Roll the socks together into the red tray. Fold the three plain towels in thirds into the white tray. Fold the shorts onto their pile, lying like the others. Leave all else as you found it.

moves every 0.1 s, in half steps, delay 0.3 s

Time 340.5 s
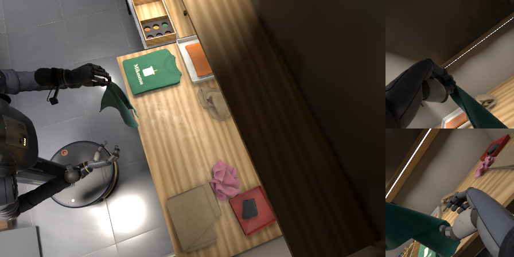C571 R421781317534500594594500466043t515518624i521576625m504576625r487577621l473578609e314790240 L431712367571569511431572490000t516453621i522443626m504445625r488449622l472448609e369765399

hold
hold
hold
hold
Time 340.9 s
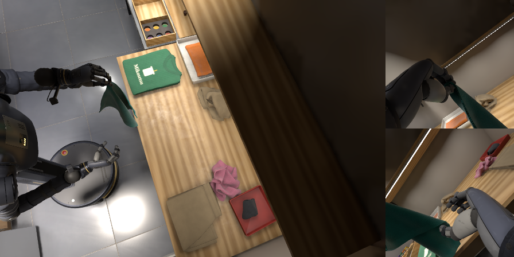C571 R421781317534500594594500466043t515518624i521576625m504576625r487577621l473578609e314790240 L431712367571569511431572490000t516453621i522443626m504445625r488449622l472448609e369765399

hold
hold
hold
hold
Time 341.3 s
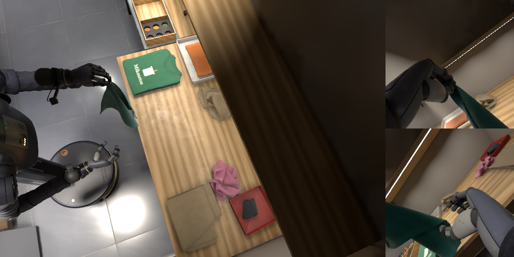C571 R421781317534500594594500466043t515518624i521576625m504576625r487577621l473578609e314790240 L431712367571569511431572490000t516453621i522443626m504445625r488449622l472448609e369765399

hold
hold
hold
hold
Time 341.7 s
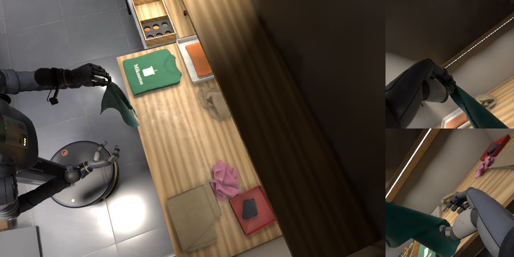C571 R421781317534500594594500466043t515518624i521576625m504576625r487577621l473578609e314790240 L431712367571569511431572490000t516453621i522443626m504445625r488449622l472448609e369765399

hold
hold
hold
hold
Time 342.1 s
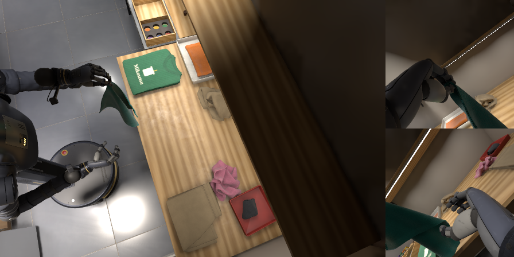C571 R421781317534500594594500466043t515518624i521576625m504576625r487577621l473578609e314790240 L431712367571569511431572490000t516453621i522443626m504445625r488449622l472448609e369765399

hold
hold
hold
hold
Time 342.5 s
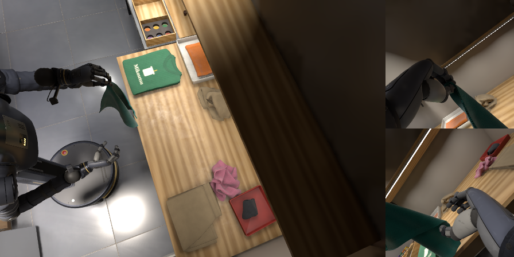C571 R421781317534500594594500466043t515518624i521576625m504576625r487577621l473578609e314790240 L431712367571569511431572490000t516453621i522443626m504445625r488449622l472448609e369765399

hold
hold
hold
hold
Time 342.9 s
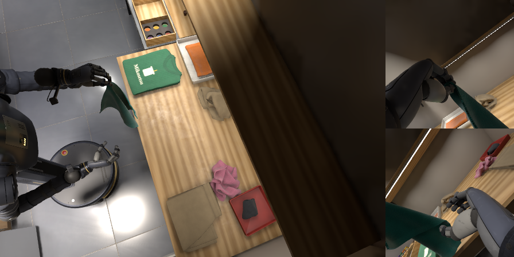C571 R421781317534500594594500466043t515518624i521576625m504576625r487577621l473578609e314790240 L431712367571569511431572490000t516453621i522443626m504445625r488449622l472448609e369765399

hold
hold
hold
hold
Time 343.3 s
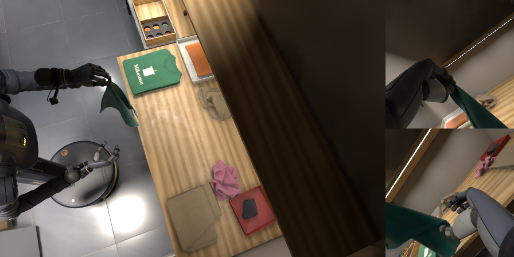C571 R421781317534500594594500466043t515518624i521576625m504576625r487577621l473578609e314790240 L431712367571569511431572490000t516453621i522443626m504445625r488449622l472448609e369765399

hold
hold
hold
hold
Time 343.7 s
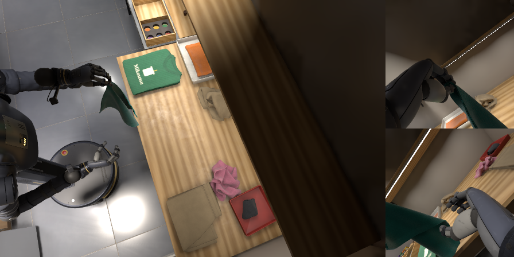C571 R421781317534500594594500466043t515518624i521576625m504576625r487577621l473578609e314790240 L431712367571569511431572490000t516453621i522443626m504445625r488449622l472448609e369765399

hold
hold
hold
hold
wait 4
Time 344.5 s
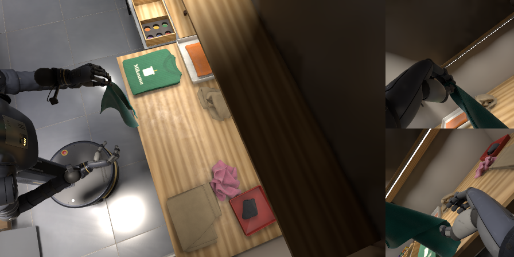C571 R421781317534500594594500466043t515518624i521576625m504576625r487577621l473578609e314790240 L431712367571569511431572490000t516453621i522443626m504445625r488449622l472448609e369765399

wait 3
R500496503500500503500m500501500 L502500499e501494507
R500494506 L505500496e502488514
R501488510501500504500 L508500493e502486514
R501484513500500506500 L509498492e502486511
R499482514499500508500 L511500491e504490505
R499482517499500508500t500499500l500501500 L512500489
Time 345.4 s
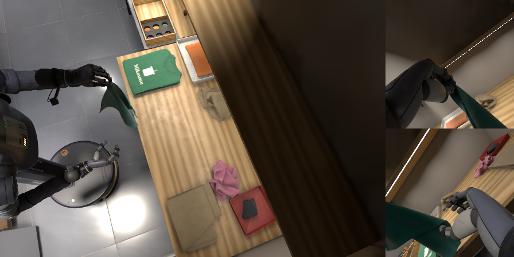C571 R421781318534501594594501466043t515518624i521576625m504577625r487577621l473578609e313790242 L432712366571569511431572490000t516453621i522443626m504445625r488449622l472448609e369764401

R499480517499500508500e501504528 L514500488
R499480517499498508500 L514498488
R500480516499498508500 L514500488e506492498
R499480517501500507500e505504530 L512500489e505488506
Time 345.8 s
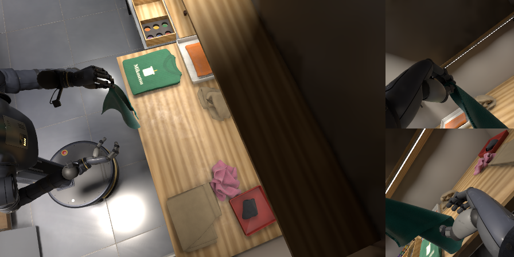C571 R421777322534503594594507466044t515517624i521576625m504577625r487577621l473579609e312791249 L434712364571569511431572490000t516453621i522443626m504445625r488449622l472448609e370762402

R500480518501500507500e507504526 L512500492e505484512
R499482517499500508500e511506519 L512498492e505484509
R499488508e521508490 L508498493e504490505
Re533512458
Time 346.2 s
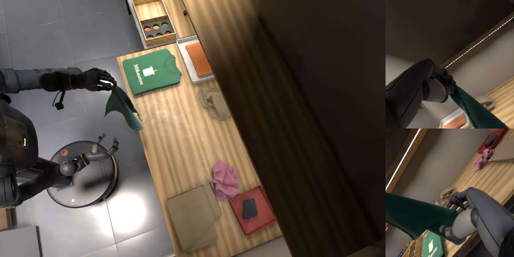C571 R421772325533505594593512467044t515517624i521576625m504577625r487577621l473579609e313792254 L437712362571569511431572490000t516453621i522443626m504445625r488449622l472448609e372760402

Re541512440 L500500497
Re545508439
Re548504439
Re552502441
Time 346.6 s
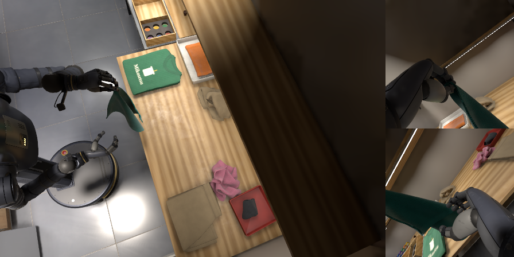C571 R421771327533506594593515467044t515517624i521576625m504577625r487577621l473579609e317793253 L438712361571569511432572490000t516453621i522443626m504445625r488449622l472448609e372758403

Re556500443
R500500500i500501500r500501500e560496445
R501492504501500504500e553498467 L505500496
R501486513501500507500e538504498 L509500492
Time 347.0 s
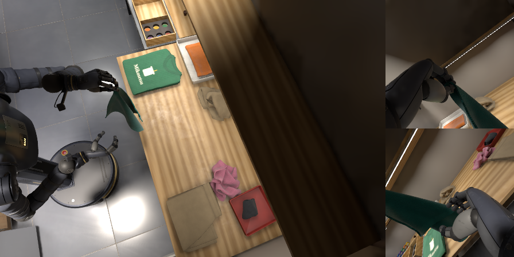C571 R421771327533506594593515467044t515517624i521576625m504577625r487577621l473579609e327795240 L438712361571569511432572490000t516453621i522443626m504445625r488449622l472448609e372758403

R500482518499500508500 L511500491
R500480518499500508500 L513498491e507486502
R499478517499498508500 L515498490e506480510
R499480517499498508500m500501500e536508519 L512500489e506482510
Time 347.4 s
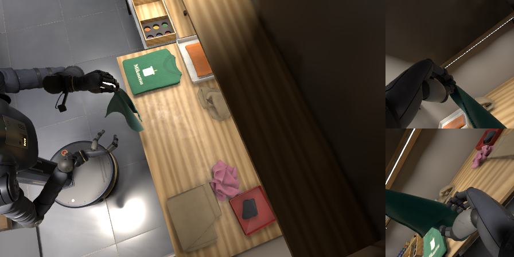C571 R421769328533507594592518466045t515517624i521577625m504577625r487577621l473579609e338795233 L440712360571569511431572490000t516453621i522443626m504445625r488449622l472448609e373758402

R499482517499500508500e534508521 L512500489e505488503
R499482514501500507500e527508524 L511500491
R499484511500500506500e517506522 L508500493
R499490508e512504516 L506498495
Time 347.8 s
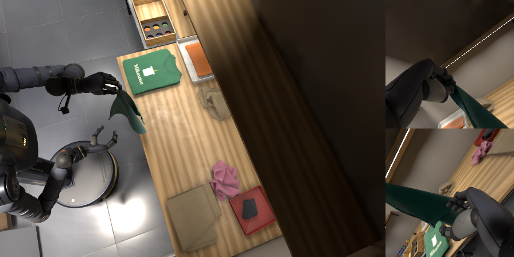C571 R421765332532510594591524467045t515517624i521577625m504577625r487577621l473579609e344797238 L443712357571569511432572490000t516453621i522443626m504445625r488449622l472448609e374755403

R500494506500500503500
hold
hold
L500500500
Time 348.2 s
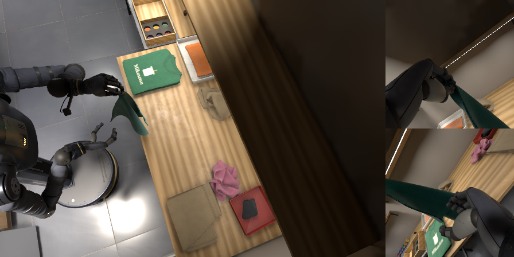C571 R421762335532511594590527467045t515517624i521577625m504578625r487577621l473579609e348798243 L445712356571569511432572490000t516453621i522443626m504445625r488449622l472448609e375754402

hold
hold
hold
hold
